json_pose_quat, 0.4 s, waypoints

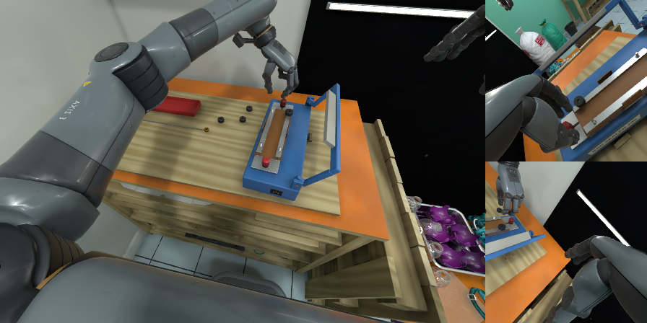R 522 -303 320, 0 0 -100, 97 26 0, 96, tips 17 -13 122, 29 106 123, 6 107 125, -18 107 121. L 662 9 153, 0 0 -100, 19 98 0, 29, tips 17 -24 124, 26 -69 125, 6 -70 124, -13 -40 67. Base. Camera 123 15 481, 59 12 -80, 19 -98 0
{"right": {"position": [0.522, -0.303, 0.320], "rotation": [0.000, 0.609, 0.793, -0.002], "gripper": 0.096, "thumb": [0.017, -0.013, 0.122], "index": [0.029, 0.106, 0.123], "middle": [0.006, 0.107, 0.125], "ring": [-0.018, 0.107, 0.121]}, "left": {"position": [0.662, 0.009, 0.153], "rotation": [0.002, 0.095, 0.995, -0.001], "gripper": 0.029, "thumb": [0.017, -0.024, 0.124], "index": [0.026, -0.069, 0.125], "middle": [0.006, -0.070, 0.124], "ring": [-0.013, -0.040, 0.067]}, "base": [0.000, 0.000, 0.000]}

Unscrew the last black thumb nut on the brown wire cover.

{"right": {"index": [0.029, 0.106, 0.124]}, "left": {"position": [0.631, -0.038, 0.139], "rotation": [0.003, 0.228, 0.974, -0.001], "gripper": 0.030, "ring": [-0.013, -0.041, 0.066]}}
